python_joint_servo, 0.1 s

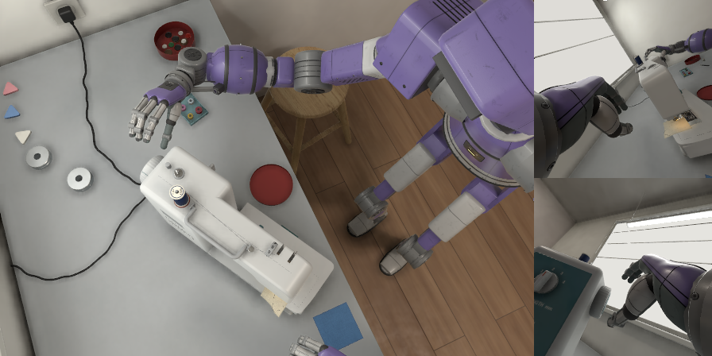R joints 43 35 29 68 127 -65 -81, 563 -433 255, 78 54 -30, 31 9 95, 81, tips 15 -1 125, 21 94 125, 4 95 125, -13 95 122. L joints 95 53 -65 95 119 -41 -45, 569 93 266, 18 -46 -87, -36 79 -50, 28, tips 15 -25 125, 21 -68 125, 4 -69 125, -12 -69 122. Torso joints 410. Camera 619 39 1144, -20 -27 -94, -79 61 -1
right.servo_j([0.757, 0.605, 0.509, 1.195, 2.221, -1.142, -1.422])
right.gripper.move(0.081)
right.move_thumb(0.015, -0.001, 0.125)
right.move_index(0.021, 0.094, 0.125)
right.move_middle(0.004, 0.095, 0.125)
right.move_ring(-0.013, 0.095, 0.122)
left.servo_j([1.657, 0.924, -1.135, 1.656, 2.072, -0.724, -0.777])
left.gripper.move(0.028)
left.move_thumb(0.015, -0.025, 0.125)
left.move_index(0.021, -0.068, 0.125)
left.move_middle(0.004, -0.069, 0.125)
left.move_ring(-0.012, -0.069, 0.122)
torso.move(0.410)

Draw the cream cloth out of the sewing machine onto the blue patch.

right.servo_j([0.706, 0.675, 0.495, 1.259, 2.185, -1.094, -1.302])
right.move_ring(-0.012, 0.094, 0.122)
left.servo_j([1.464, 0.826, -1.017, 1.481, 2.285, -0.808, -1.188])
left.move_thumb(0.014, -0.026, 0.124)
left.move_index(0.021, -0.068, 0.126)
left.move_ring(-0.012, -0.070, 0.122)
